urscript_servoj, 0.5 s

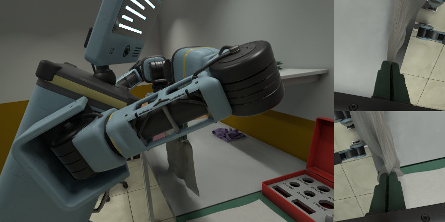R joints 143 31 -88 127 114 -89 7, 343 -86 224, -1 1 -100, 100 -1 -1, 2. L joints 144 38 -88 131 114 -90 3, 340 127 222, 1 1 -100, -100 0 -1, 2. Torso joints 356. Base. Camera 134 -691 466, 25 94 -24, 95 -28 -10
servoj([2.4991, 0.5382, -1.5290, 2.2119, 1.9960, -1.5481, 0.1158]) # right
rq_move(251) # right
servoj([2.5113, 0.6636, -1.5411, 2.2913, 1.9890, -1.5768, 0.0594]) # left
rq_move(250) # left
set_torso([0.356])
set_base([0.000, 0.000, 0.0000])

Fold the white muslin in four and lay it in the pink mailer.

servoj([2.4368, 0.5248, -1.6168, 2.0994, 1.8899, -1.5245, 0.0021]) # right
rq_move(255) # right
servoj([2.4441, 0.6442, -1.6281, 2.1773, 1.8706, -1.5535, -0.0504]) # left
rq_move(255) # left
